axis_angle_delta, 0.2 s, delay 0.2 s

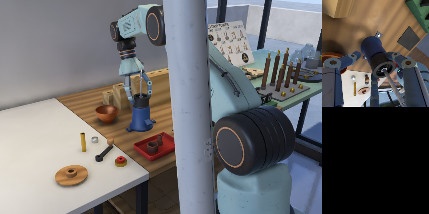R 539 -130 116, -34 -2 -94, -94 -2 34, 66, tips 0 -47 147, 34 17 150, -34 16 150. Base. Camera -306 468 552, 69 -59 -42, -64 -77 3

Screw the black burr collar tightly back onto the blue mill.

position: 0.0 0.5 -0.1; rotation: 0.02 -0.02 1.00 13.7; gripper: 7.2; thumb: 0.0 -0.4 0.0; index: 0.4 0.1 0.0; middle: -0.4 0.2 0.0
